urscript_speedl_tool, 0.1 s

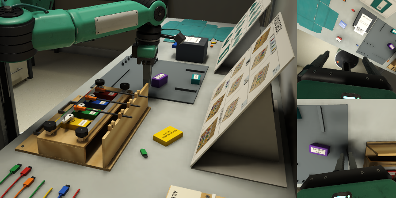R 9 383 922, 0 100 0, -13 0 -99, 15. L 35 112 1409, 0 100 0, 0 0 -100, 110. Base. Camera 431, 1 43 90, 100 -3 0

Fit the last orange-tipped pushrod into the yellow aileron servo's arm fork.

speedl(in_tool([0.000, 0.004, 0.072, 0.00, 0.00, 0.00]), a=5) # right
rq_move(220) # right
speedl(in_tool([0.000, 0.000, 0.000, 0.00, 0.00, 0.00]), a=5) # left
rq_move(0) # left
set_base([0.000, 0.000, 0.00])
